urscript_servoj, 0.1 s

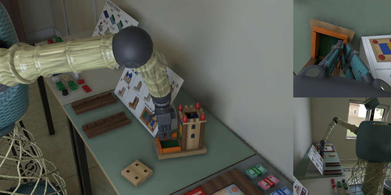R joints 120 46 20 112 -92 -38 76, 653 -379 57, 8 -2 -100, 35 94 1, 7. Torso joints 700. Base. Camera -11 -1412 1140, 40 71 -58, 87 -50 -2
servoj([2.0969, 0.8087, 0.3550, 1.9559, -1.5972, -0.6711, 1.3320])
rq_move(239)
set_torso([0.700])
set_base([0.000, 0.000, 0.0000])

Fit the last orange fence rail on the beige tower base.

servoj([2.0884, 0.8065, 0.3543, 1.9504, -1.6010, -0.6638, 1.3341])
rq_move(255)
set_base([0.000, 0.000, 0.0001])
